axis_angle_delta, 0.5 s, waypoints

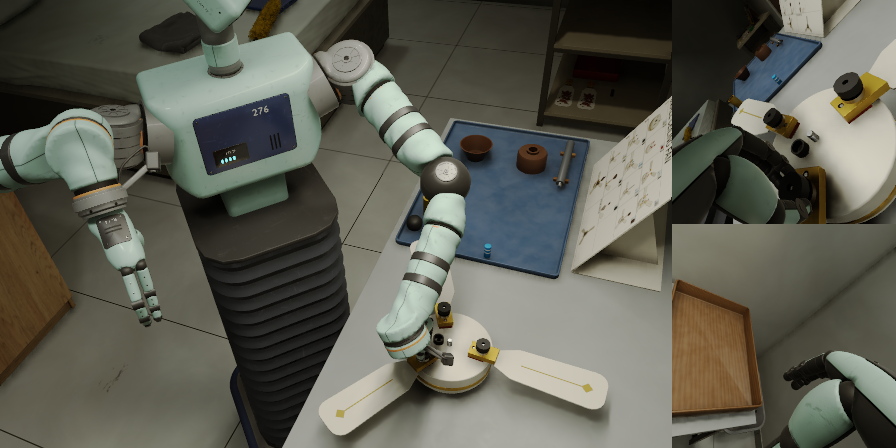R 472 -241 1336, 0 0 -100, 100 0 0, 81, tips 13 -10 103, 18 89 104, 3 90 105. L 436 184 900, 0 0 -100, 77 -64 0, 21, tips 14 -23 104, 17 -57 105, 3 -55 104. Base. Camera 1104 -167 1938, -71 22 -67, 38 92 -10

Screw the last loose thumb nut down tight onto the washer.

right position: -0.1 0.1 0.1; rotation: -0.22 0.96 0.16 0.2
left position: 0.0 0.0 -0.1; rotation: 0.00 0.00 -1.00 55.7; gripper: 2.1; thumb: 0.0 0.1 0.0; index: 0.0 -0.1 0.0; middle: 0.0 -0.1 0.0
base: 0.0 0.0 0.0
